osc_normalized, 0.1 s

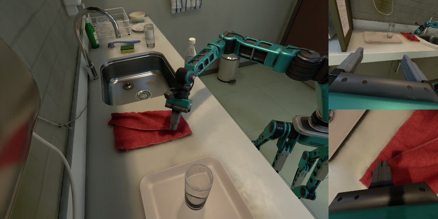R 295 -656 40, 57 -8 -81, -17 -99 -3, 2. L 431 115 179, 30 -95 -11, -95 -30 -5, 94. Camera 748 -523 592, -68 -25 -69, -30 95 -5

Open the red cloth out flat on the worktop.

[0.010, 0.100, -0.002, 0.003, 0.012, -0.033, 0.91, 0.000, 0.000, 0.000, 0.000, 0.000, 0.000, -1.00]
